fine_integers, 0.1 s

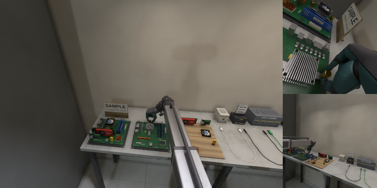R 854 114 46, 0 1 -100, 38 92 1, 4, tips 16 31 122, 17 66 122, 6 35 81, -8 30 74, -17 31 64. Base. Camera 45 173 782, 85 1 -52, 2 -100 0
85351,11353,4557,-6129,-30745,-152,396,1617,3115,12193,1705,6552,12244,594,3470,8115,-757,2988,7421,-1693,3136,6420,0,0,0

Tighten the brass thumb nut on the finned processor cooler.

85350,11372,4579,-6130,-30746,-151,0,317,3615,12193,2905,6152,12244,588,3465,8028,-756,2992,7433,-1688,3140,6436,-4,2,3
